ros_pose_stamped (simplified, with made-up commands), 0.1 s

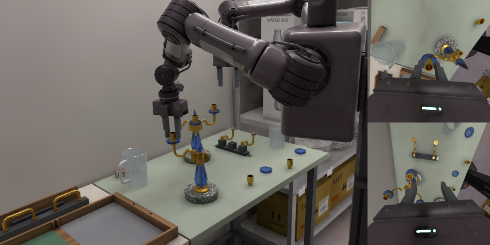R 442 -363 316, -1 0 -100, -99 14 1, 62. L 517 -15 212, -3 -1 -100, -100 4 3, 31. Base. Camera -75 1038 638, 44 -85 -30, -89 -44 -6
right_pose: {position: {x: 0.4416, y: -0.3631, z: 0.3157}, orientation: {x: 0.655, y: -0.755, z: -0.002, w: 0.003}}
right_gripper: {position: 0.0619}
left_pose: {position: {x: 0.5168, y: -0.0150, z: 0.2116}, orientation: {x: 0.693, y: -0.720, z: -0.007, w: 0.013}}
left_gripper: {position: 0.0305}
base: {forward: 0.0000, left: 0.0000, turn_left: 0.000}

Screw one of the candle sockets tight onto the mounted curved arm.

right_pose: {position: {x: 0.4412, y: -0.3633, z: 0.3157}, orientation: {x: 0.655, y: -0.755, z: -0.001, w: 0.003}}
left_pose: {position: {x: 0.5162, y: -0.0150, z: 0.2116}, orientation: {x: 0.840, y: -0.542, z: -0.010, w: 0.012}}
